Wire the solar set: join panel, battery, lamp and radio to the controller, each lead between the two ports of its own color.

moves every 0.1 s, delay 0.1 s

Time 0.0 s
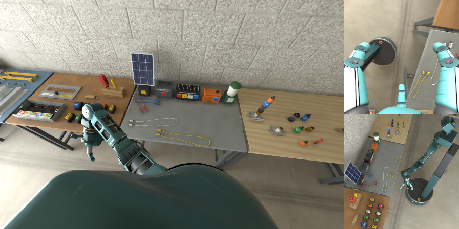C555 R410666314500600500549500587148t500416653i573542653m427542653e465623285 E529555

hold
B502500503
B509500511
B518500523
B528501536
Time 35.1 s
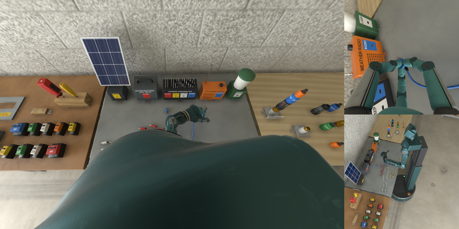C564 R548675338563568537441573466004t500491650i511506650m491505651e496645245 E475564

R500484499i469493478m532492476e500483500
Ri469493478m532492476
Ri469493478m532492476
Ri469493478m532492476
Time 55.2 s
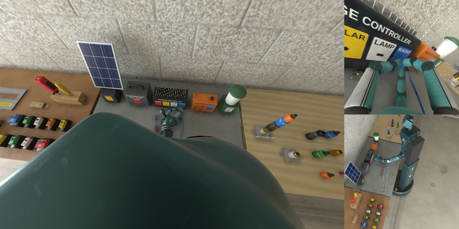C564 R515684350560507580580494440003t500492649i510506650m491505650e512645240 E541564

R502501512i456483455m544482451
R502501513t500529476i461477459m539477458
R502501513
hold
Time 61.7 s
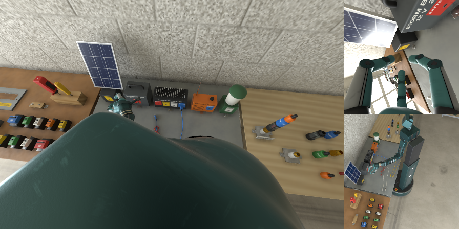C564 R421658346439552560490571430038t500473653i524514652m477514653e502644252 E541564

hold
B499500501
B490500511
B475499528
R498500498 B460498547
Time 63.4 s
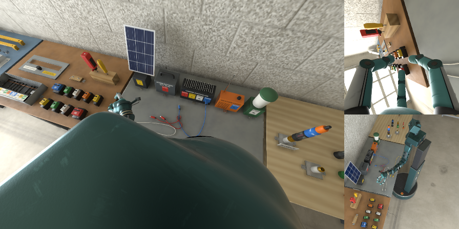C564 R421658346440552561490571430038t500473653i524514652m476514653e502644253 E541564

hold
hold
R499500499
R500505499e500505500
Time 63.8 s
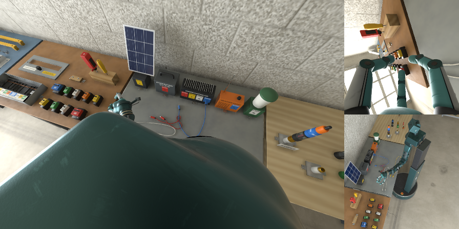C564 R421658346440552561490571430038t500473653i524514652m476514653e502644252 E541564

R500513500e500513500
R501522501e500520500
R500526501e500522500
R500526500e500522500
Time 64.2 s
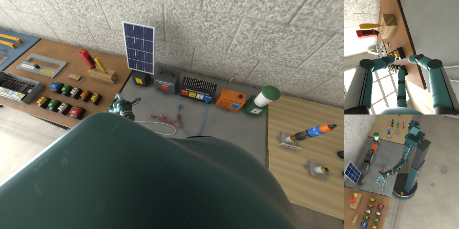C564 R421659346440552561490571430038t500473653i524514652m476514653e501644252 E541564

R500524499e500522500
R500521499e500522500
R500515500e500522500
hold
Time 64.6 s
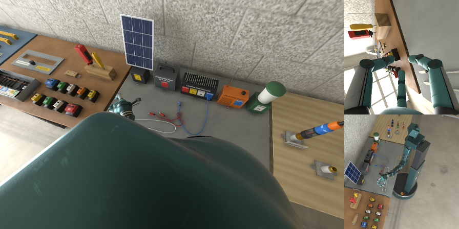C564 R421659345440552561490571430038t500473653i524514652m476514653e502644252 E541564

hold
R500499500
hold
hold
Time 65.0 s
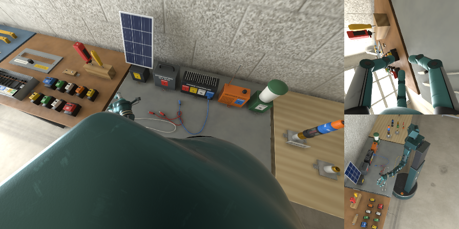C564 R421658346440552561490571430038t500473653i524514652m476514653e502644252 E541564

R504494501498501507500
R509487503495502515500
R514479504492503522500
R516473505491503528500
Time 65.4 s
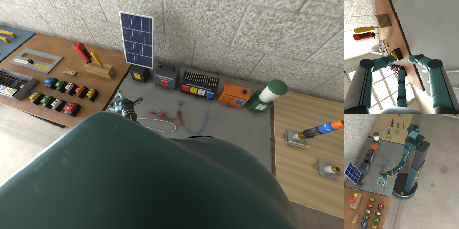C564 R424653346432544559477563426038t500473653i524514652m476514653e504645251 E541564

R519468505489504533500
R522465505488504537500
R523463505488504538500
R524465505488504539500
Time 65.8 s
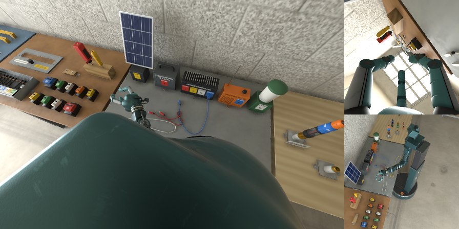C564 R432638348420516558448531420038t500473653i524514652m476514653e507645248 E541564

R524467505488504538500
R524471505488503538500
R525474505488503539500
R526478505487503539500
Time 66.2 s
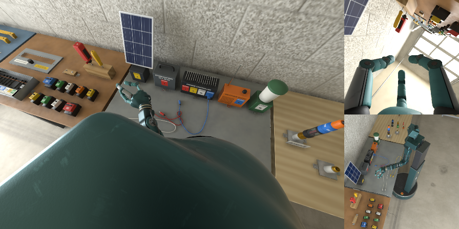C564 R442625351423483562440485421038t500473653i524514652m476514653e509645245 E541564

R526482504487502539500
R526487504487501538500
R526493503486501538500
R526498502486501538500
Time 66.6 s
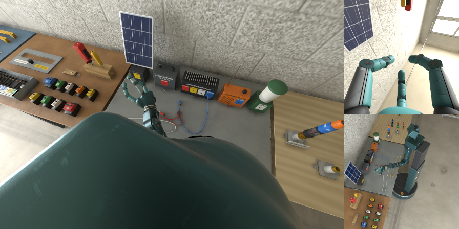C564 R454618352441458569459442430038t500473653i524514652m476514653e510645243 E541564

R526503501485500538500
R526507501485500538500
R525510500485500538500
R525514499485501537500
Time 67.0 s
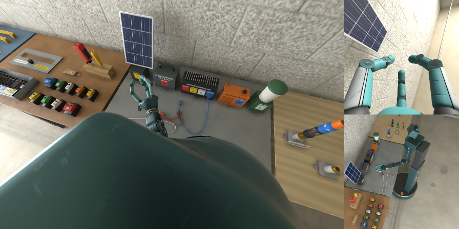C564 R465621353468449579498416445038t500473653i524514652m476514653e512645239 E541564

R525517499485502537500
R525519499485502537500
R525522499485503538500
R525523498485504538500
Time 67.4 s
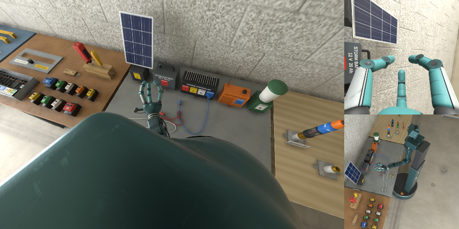C564 R476629353496457590542417463038t500473653i524514652m476514653e514645235 E541564

R524523498485504537500
R524522498486505538500
R523521499487506538500
R522521499487507538500
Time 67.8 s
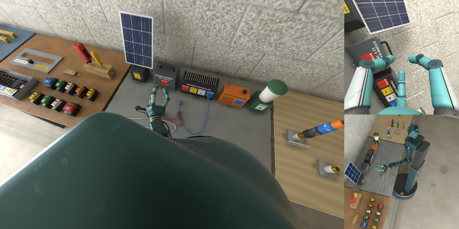C564 R487639352520481596579444473038t500473653i524514652m476514653e515644232 E541564

R520518499487507537500
R519516499488508538500
R517514499489508538500
R516513499489508538500
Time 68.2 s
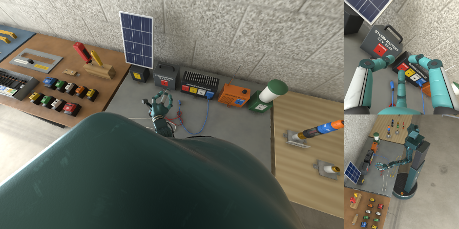C564 R495646352532513594595487470038t500473653i524514652m476514653e514644230 E541564

R515511499489508538500
R513510500489509538500
R512510499490509538500
R512510499490509538500
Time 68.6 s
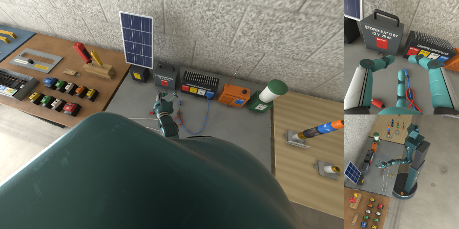C564 R500652351527543586585532458038t500473653i524514652m476514653e512644231 E541564

R512510498490510538500
R511510497490510537500
R511511496490510536500
R512511496490510534500
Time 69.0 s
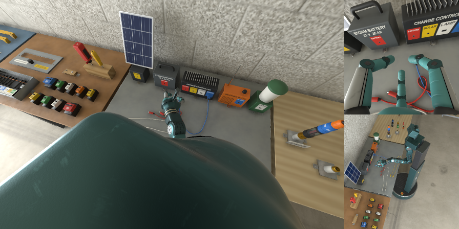C564 R504657350508565576552562441038t500473653i524514652m476514653e510644231 E541564

R511510496492509530500
R510510496493508525500
R508508496494507519500
R507506497496505514500
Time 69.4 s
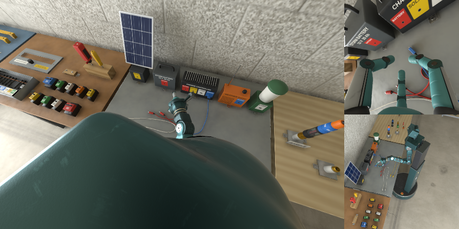C564 R508661348491573568520568430038t500473653i524514652m476514653e508644232 E541564

R504503498498503508500
hold
R500500500
hold
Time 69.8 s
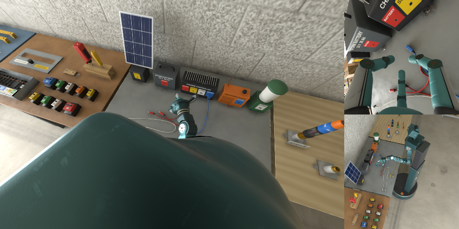C564 R509662348487573567513568428038t500473653i524514652m476514653e508644232 E541564

Rt500503500i498499500m503499500
R503502504t500506500i496497500m504497500
R506505509m505497500
R509508513t500502499i498499499m503498499
R510511515500501500500t500506497i492495496m508495496
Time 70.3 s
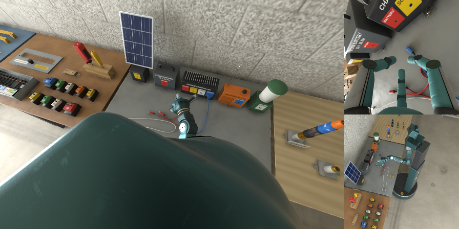C564 R510663350487573567513568428028t500478653i520512652m481511653e508645235 E541564

R509516515t500501500i499499500m501500500
R508519513t500499501
R505519509
R502517505
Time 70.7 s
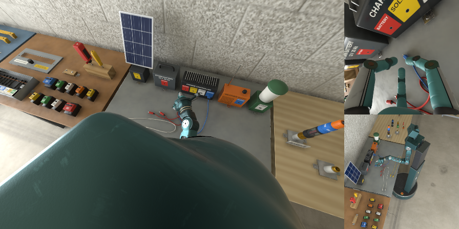C564 R514669356488573567513568428024t500479652i518510652m483510652e509645240 E541564

R501514503
R500510501
R500505500
hold
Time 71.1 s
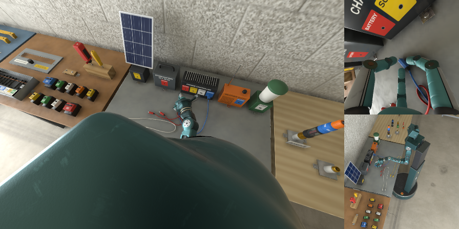C564 R514674357488573568513569428025t500479652i518511652m482510652e509645241 E541564

hold
Rt500502500i499499500m502499500
R500502500t500505500i497498500m504498500
hold
Rt500505500i497498501m504498500
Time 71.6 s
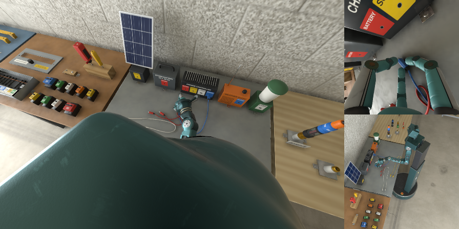C564 R514675357488573567513568428017t500483652i515509652m486508652e509645241 E541564

Ri497498501
Rt500502499i498499499m503498499
Rt500507497i492496496m509495496
Rt500500501i499500500m500500501
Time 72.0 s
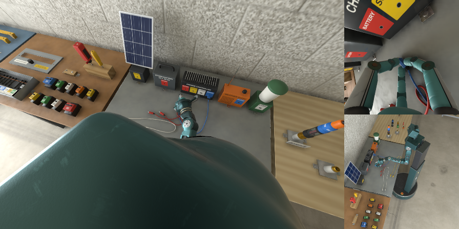C564 R514675357488573567513568428010t500488651i512507651m489507652e509645241 E541564

R500500500t500498501i500500501
R500501500
Ri500500501
hold
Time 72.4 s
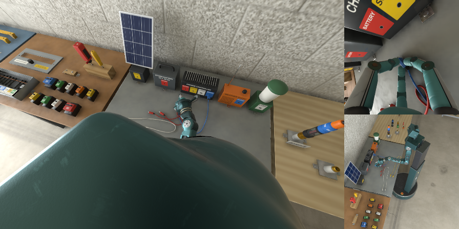C564 R514675357488573568513569428012t500486652i513507652m488507653e509645241 E541564

Rt500502500
Rt500504500
Rt500504500m501500500
Rt500504500i501500500
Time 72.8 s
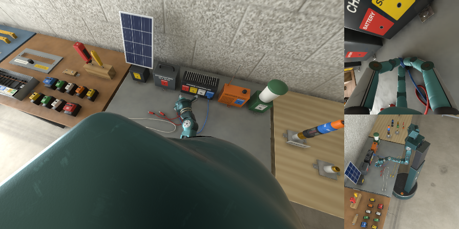C564 R514675357488573568513569428009t500489652i512507653m488507653e509645241 E541564

Rt500504500
Rt500504500
Rt500500499i498499499m502499499
Rt500505497i492495496m509495496
Rt500510494i485492492m515491491
Rt500513493i482490489m518490489
hold
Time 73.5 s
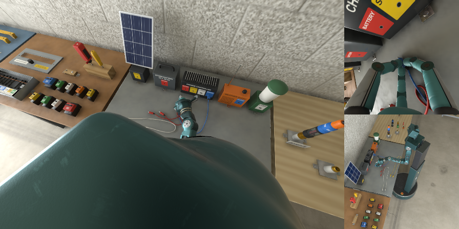C564 R514675357488573568513569428004t500493651i511506652m490506652e509645241 E541564

R500499500t500510494
R500497500m517490489
R500493500t500508495
R500489500t500507496i482490489m518490488
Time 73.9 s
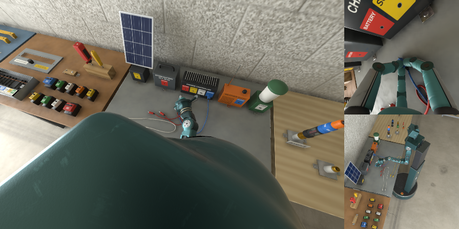C564 R514674357488573567513568428002t500496649i511506652m490506652e509645241 E541564

R500486500
R500485500
R500489500
Rt500506497i482491489m518491488
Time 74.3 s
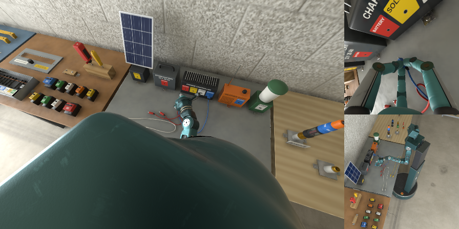C564 R514669357488573567513568428002t500496649i511506652m490506652e509645241 E541564

Ri482491488m519491488
Ri481491488m519491488
R501499500t500508495i478489485m522490485
R504493500500501498500t500514492i472486480m528486479
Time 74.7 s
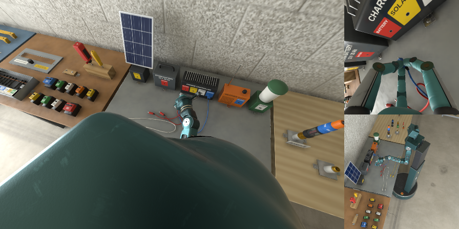C564 R514668357488573567513568428002t500496650i511506652m490506652e509645241 E541564

R509486499501501495500t500514491i471486478m529486477
R519485496501502489500i471486478m529486477
R530489492502503483500i471486478m529486477
R539492489503504478500t500512492i471486477m529486477
